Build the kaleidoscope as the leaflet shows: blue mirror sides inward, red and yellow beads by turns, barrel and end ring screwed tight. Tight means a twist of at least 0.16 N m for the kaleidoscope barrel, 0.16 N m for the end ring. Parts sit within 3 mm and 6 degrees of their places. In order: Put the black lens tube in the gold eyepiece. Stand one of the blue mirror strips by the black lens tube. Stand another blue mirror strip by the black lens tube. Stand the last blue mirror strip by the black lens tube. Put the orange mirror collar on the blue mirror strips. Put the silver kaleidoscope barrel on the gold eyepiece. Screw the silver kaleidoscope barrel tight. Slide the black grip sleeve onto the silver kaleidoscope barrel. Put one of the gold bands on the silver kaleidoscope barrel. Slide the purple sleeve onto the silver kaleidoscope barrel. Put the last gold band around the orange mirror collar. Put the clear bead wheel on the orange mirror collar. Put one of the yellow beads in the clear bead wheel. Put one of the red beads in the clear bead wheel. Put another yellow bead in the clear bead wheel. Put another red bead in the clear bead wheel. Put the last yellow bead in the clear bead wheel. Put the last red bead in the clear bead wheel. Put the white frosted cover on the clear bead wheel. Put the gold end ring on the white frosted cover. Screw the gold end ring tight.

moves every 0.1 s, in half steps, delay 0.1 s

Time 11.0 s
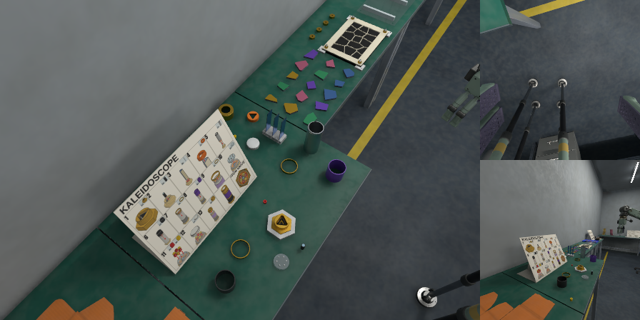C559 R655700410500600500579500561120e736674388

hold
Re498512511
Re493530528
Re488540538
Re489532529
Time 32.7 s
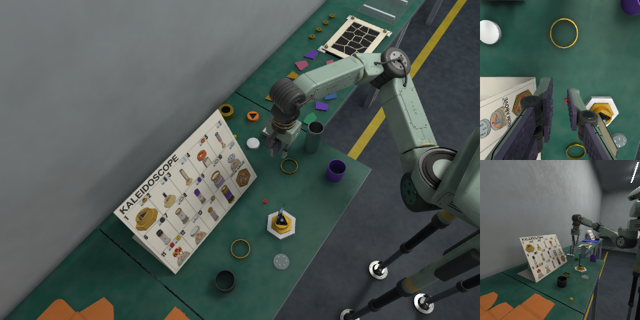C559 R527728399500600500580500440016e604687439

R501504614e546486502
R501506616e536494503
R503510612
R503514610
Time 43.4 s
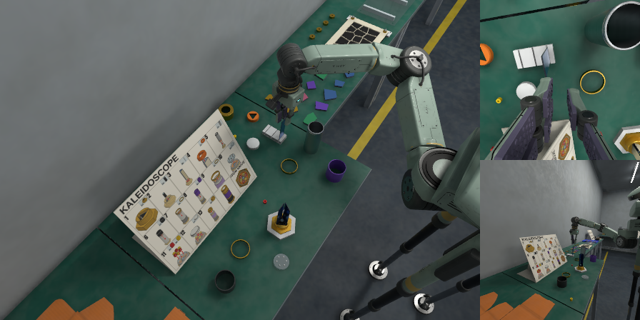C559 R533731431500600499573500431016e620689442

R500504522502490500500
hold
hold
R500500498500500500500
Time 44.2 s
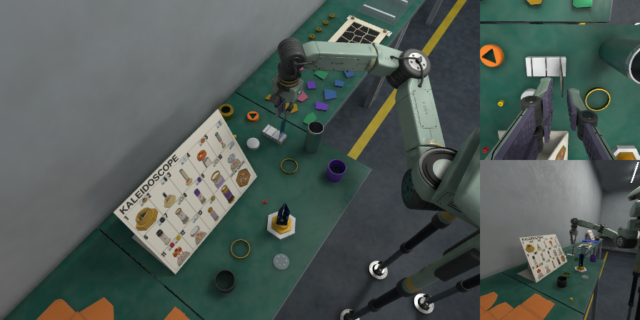C559 R533733438500600500580500440016e621692443

R500534500
R500532500
R500522500500498500500
R500510500
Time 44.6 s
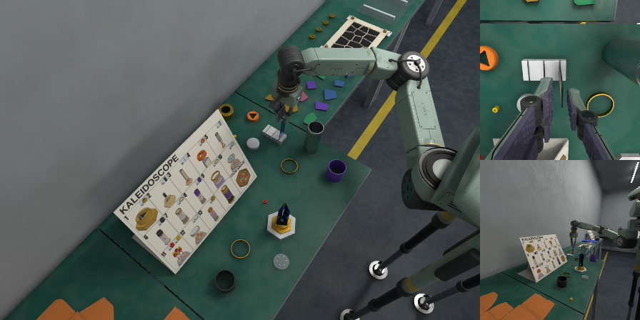C559 R533739438500600500580500440016e622695443

hold
hold
R500500500500500500484
hold
hold
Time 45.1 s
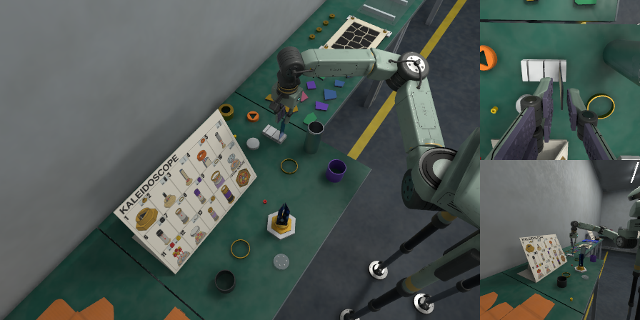C559 R533740438500600500580500441015e622696444

hold
hold
hold
hold
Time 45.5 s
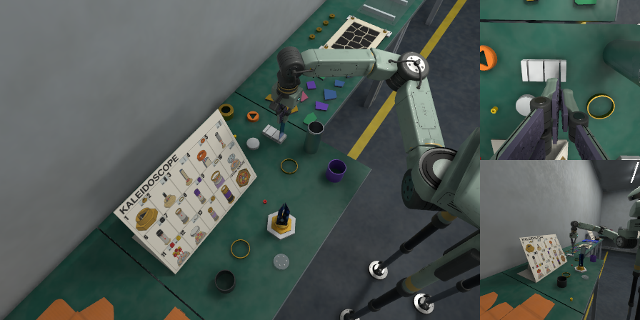C559 R533740438500600500580500441001e622696444

hold
hold
hold
R500490500
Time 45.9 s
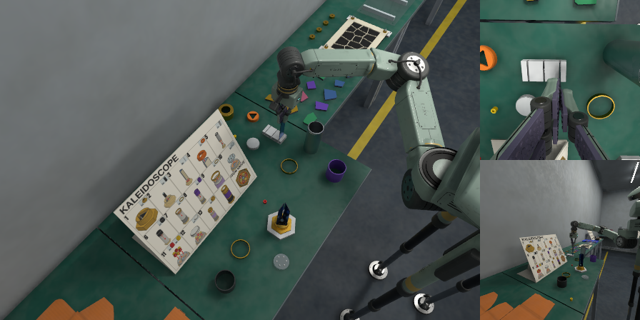C559 R533740438500600500580500441001e622696444

R500480500
R500470498
R497466490
R487468467
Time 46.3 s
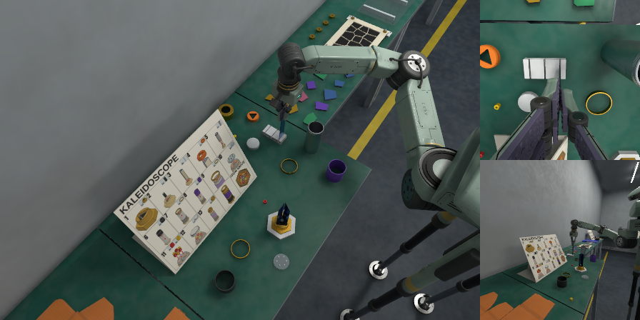C559 R533736437500600500580500441001e622694443

R477474442500494500500
R467478416500476500500
R462480399500460500500
R457484387500444500500
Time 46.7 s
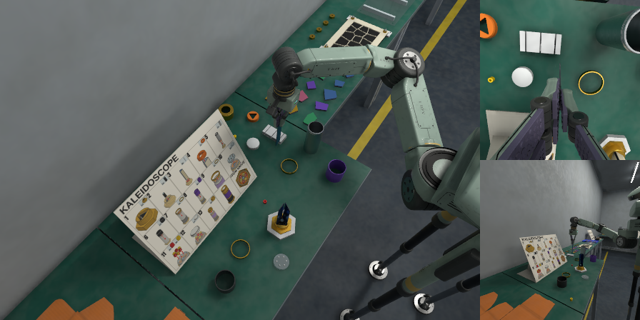C559 R527729420500600500589500454001e612689441

R459486389500434500500
R461488387498426500500
R463490389498422500500e426486476
R465492386498416500500e427474468
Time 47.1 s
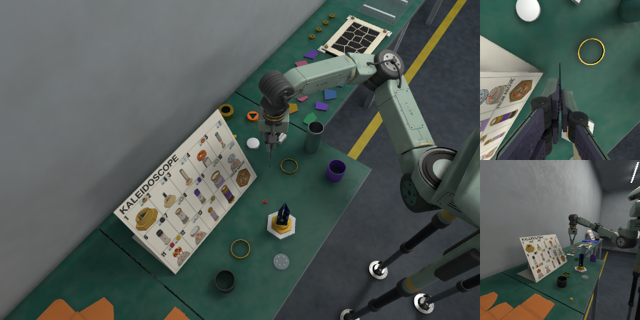C559 R520727399500600500600500498001e600688439

R467492384500414500500e423484466
R472494382500412500500e417502465
R476496384498414500500e417510461
R486498381498416500500
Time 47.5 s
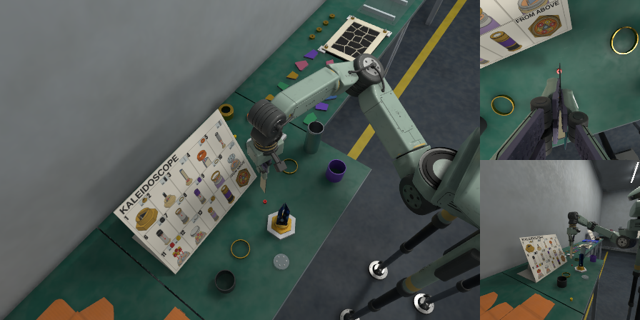C559 R514726374500600501581499558001e584685431

R496500382498420500500
R517504388498428500500
R536506401498438500500
R554510425498450500500
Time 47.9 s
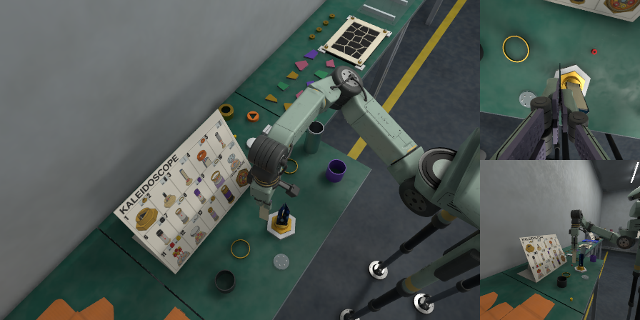C559 R515726349500600500537500593001e568687421

R563512457500462500500
R552510492500476500500e521492516
R536510519500488500500e540480525
R519510533498496498500e540488527
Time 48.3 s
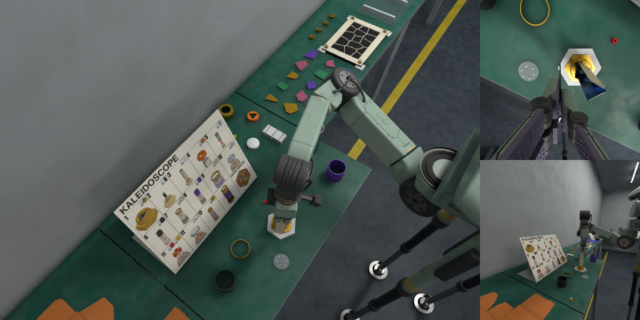C559 R527728342499600500512500599001e566688420

R507510536
R502506522
R501502510
hold
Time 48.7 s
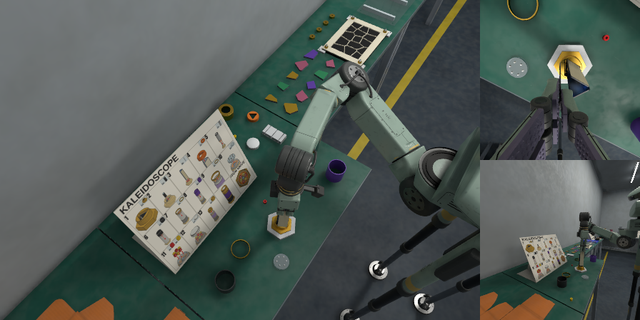C559 R529730348500600499511501599001e573687425

hold
hold
R500502504
R500504506
R501504508
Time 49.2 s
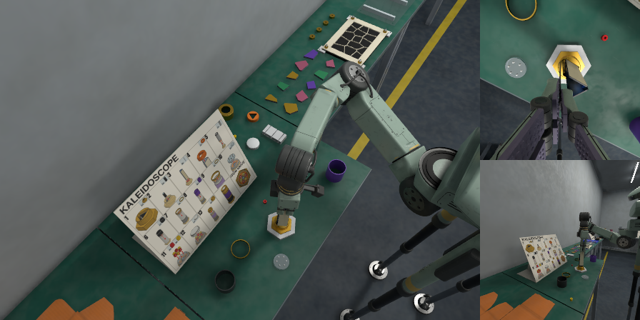C559 R529730349500600500511500599001e573687426

R501504510
R501506508
R500508506
R500510502
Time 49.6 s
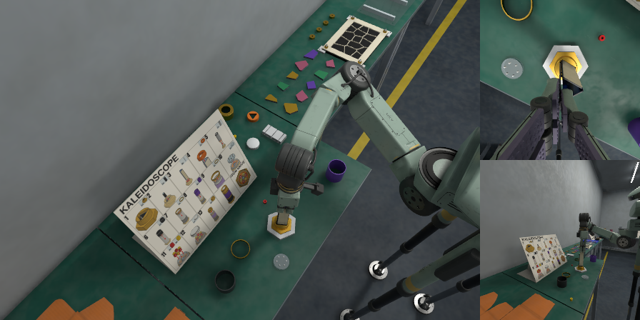C559 R529731350500600500511500599001e574688427

R500510500
R500510500
R500510500
R500510500
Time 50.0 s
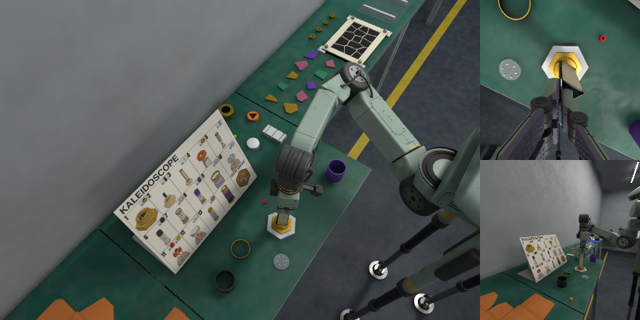C559 R529733351500600500511500599001e574689427

R500510500
R500512500
R500512500
R500510500
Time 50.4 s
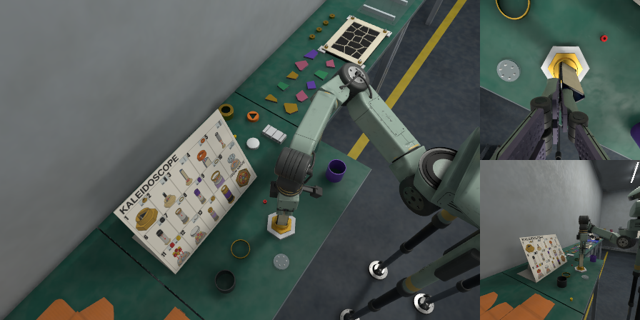C559 R529736351500600500511500599001e574690427

R500508500
hold
R500502500
hold
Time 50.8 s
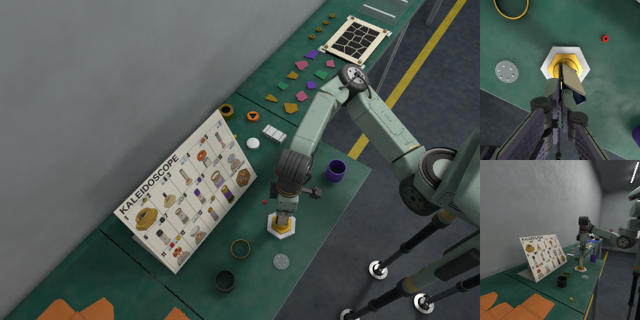C559 R529737351500600500511500599001e574691428

hold
R500500500500500500510
hold
R500500500500500500505
hold
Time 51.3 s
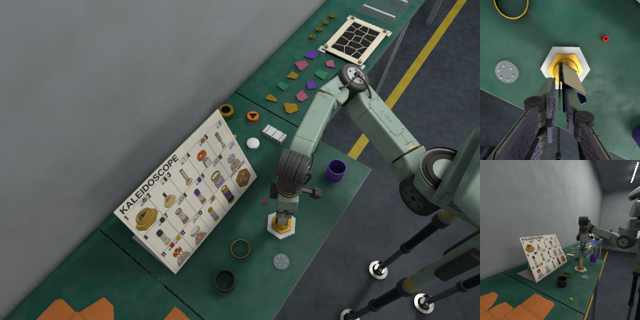C559 R529737351500600500511500599016e574691428

hold
hold
hold
hold
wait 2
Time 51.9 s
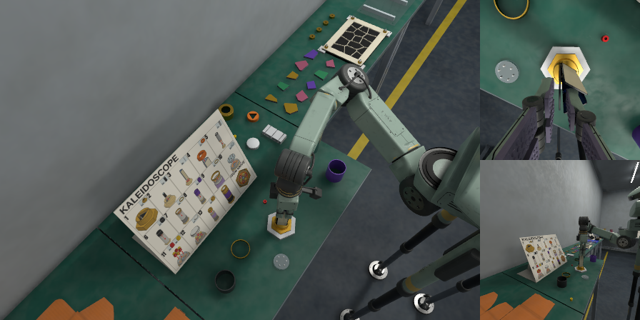C559 R529737351500600500511500599010e574691428

hold
R500494500
R500486500
R500482500
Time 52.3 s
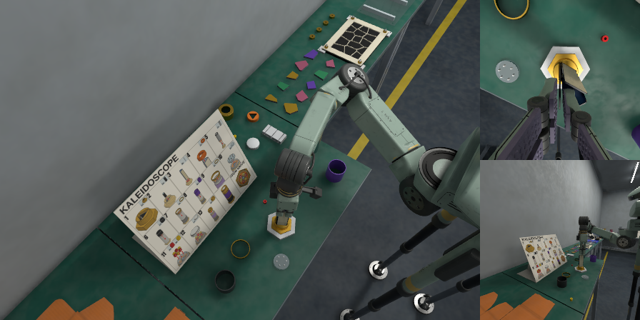C559 R529736351500600500511500599006e574691428

R500482500500502500538
R500488502500508500500
R500494502500518500500
R500498502500536500500
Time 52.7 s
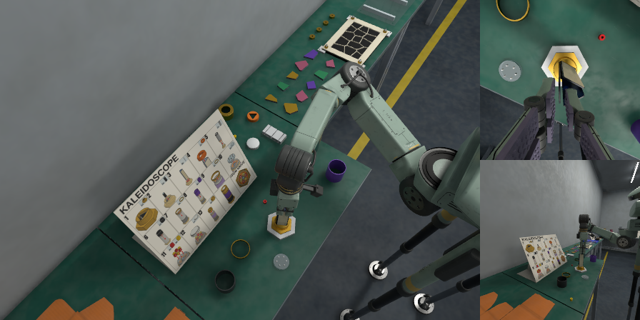C559 R529733351500600500515500599014e574689427

R500498504500550500500
R498498504500558500500
R498498506500564500500
R500496504500564500500
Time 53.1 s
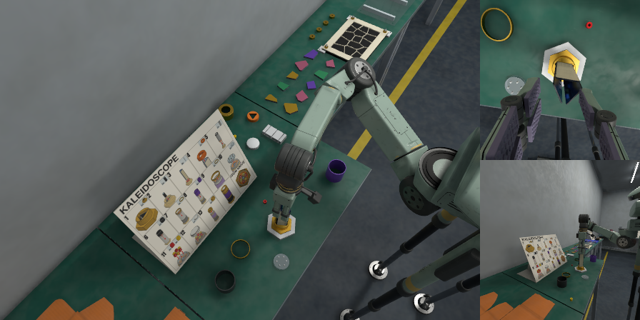C559 R529733352500600500551500586044e577685427

R500496504500564500500
R500496504500562500500e504496500
R500496506500554500500e500508504
R498498504500540500500
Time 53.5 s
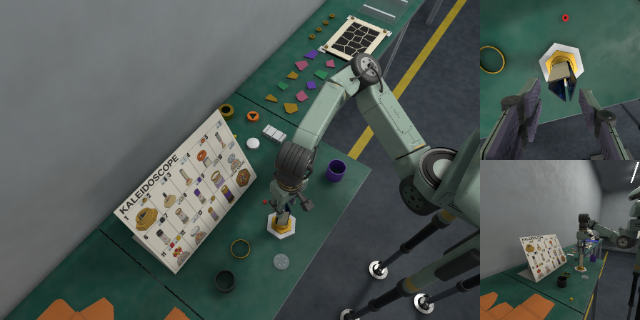C559 R529732352500600500584500554044e579681427

R498498502500528500500
R500500500500514500500
hold
hold
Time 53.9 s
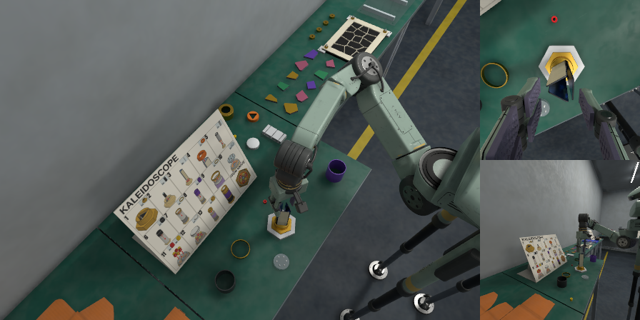C559 R528732353500600500592500539044e580680427

hold
R500508500
R500516500
R500522500
R500520500
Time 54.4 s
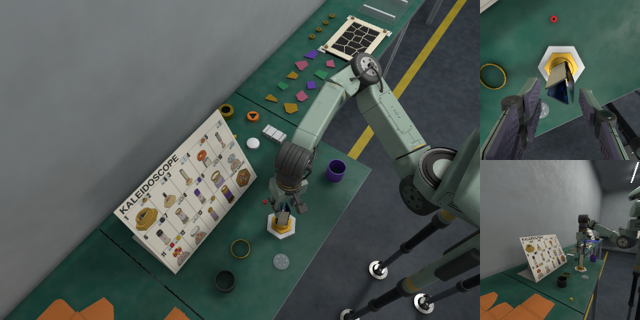C559 R528734353500600500592500539044e580681427

R500512498
hold
R500500500
R500500502500500500493
hold
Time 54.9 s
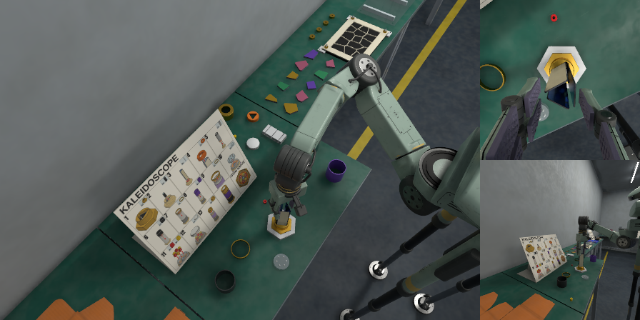C559 R528736353500600500592500539044e579682427

R500500500
hold
R500500500500500500496
R500500500
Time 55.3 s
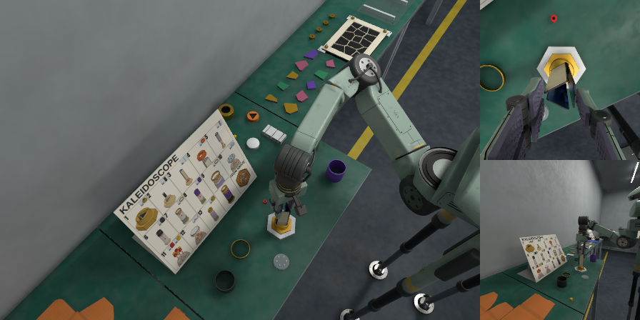C559 R528736353500600500592500539037e579682427

R500500500500500500496
hold
R500500500500500500513
hold
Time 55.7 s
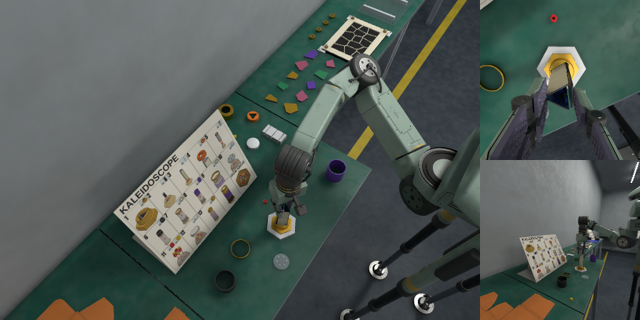C559 R528736353500600500592500539030e579682427

hold
hold
hold
hold
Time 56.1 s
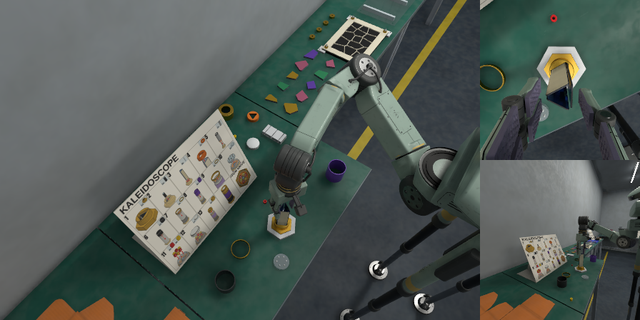C559 R528736353500600500592500539043e579682427

R500486500
R500474502500500500524
R495470516
R491476535
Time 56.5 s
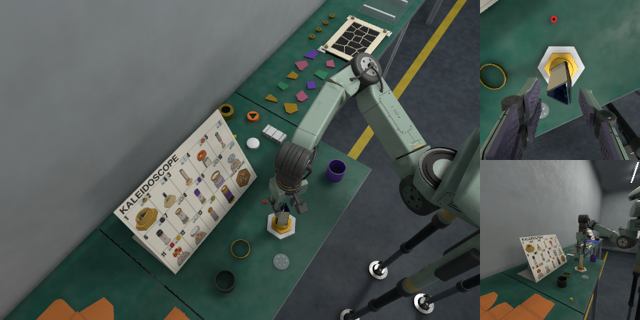C559 R528733353500600500592500539046e580681427

R485488565
R481500592
R479510608
R479516612
